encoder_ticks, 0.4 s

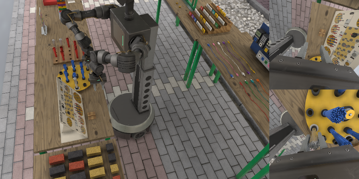R joints 96 7 -125 123 -57 -13 136, 367 -103 928, 0 0 -100, 91 -42 0, 26. L joints 129 45 -128 129 -67 16 -113, 421 320 1124, 0 0 -100, 98 -19 0, 42. Torso joints 835. Base. Camera 703 1362 2343, -31 -58 -75, -90 43 4
3139,2128,624,3450,1395,1901,3591,26,3520,2564,593,3516,1282,2228,758,42,835,0,0,2048

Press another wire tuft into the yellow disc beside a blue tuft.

3144,2130,627,3451,1394,1908,3589,41,3518,2564,592,3514,1283,2226,757,42,835,0,0,2048
